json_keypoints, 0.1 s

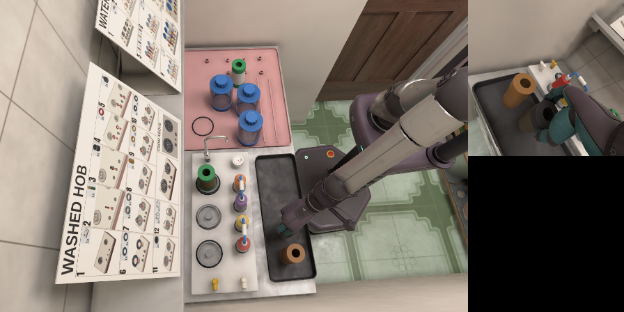R 424 286 929, 0 -1 -100, 91 41 0, 50, tips 15 12 124, 24 77 125, 6 77 125, -10 42 56, -22 42 51. Base. Camera 662 403 1881, -8 -37 -92, -99 14 3
{"arm": {"points": [423.7, 286.4, 1048.8, 392.4, 271.3, 928.8, 455.7, 300.1, 928.8], "thumb": [14.9, 12.4, 124.3], "index": [24.4, 77.1, 125.2], "middle": [5.9, 76.7, 125.0], "ring": [-10.1, 42.0, 56.2], "little": [-22.0, 42.0, 50.5]}, "base": [0.0, 0.0, 0.000]}

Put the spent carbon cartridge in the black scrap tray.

{"arm": {"points": [423.7, 286.2, 1031.9, 399.0, 274.3, 911.8, 449.1, 297.2, 911.9], "thumb": [16.9, 42.2, 118.1], "index": [22.6, 62.0, 122.3], "middle": [5.4, 61.9, 121.1], "ring": [-10.6, 41.5, 56.9], "little": [-21.3, 41.2, 50.8]}}
